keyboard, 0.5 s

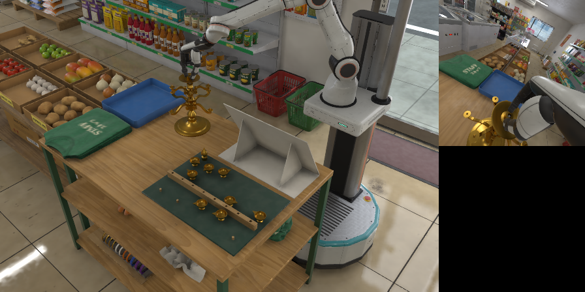R -150 929 1766, -12 99 -11, -74 -2 68, 7, tips 21 47 177, 22 85 178, 10 64 89, -14 61 80, -31 60 72. Base. Camera 2041, -1 61 79, 100 1 0

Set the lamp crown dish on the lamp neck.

> f4 w1 k4 x7
